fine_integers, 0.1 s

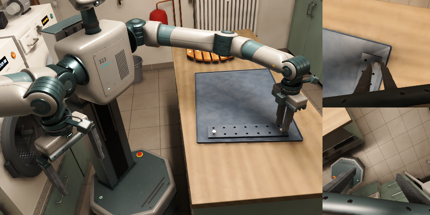R 403 -452 243, 0 0 -100, 0 -100 0, 128. L 797 191 56, 0 0 -100, 79 -62 0, 28. Base. Camera 901 -672 791, -51 62 -60, 82 56 -12
40273,-45181,24256,-31394,-6,38,12800,79736,19104,5616,28252,13725,-42,2754,0,0,0

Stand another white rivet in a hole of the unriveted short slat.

40268,-45183,24258,-31404,-5,20,12800,79733,19186,4620,28254,13729,-43,2754,-2,11,-4
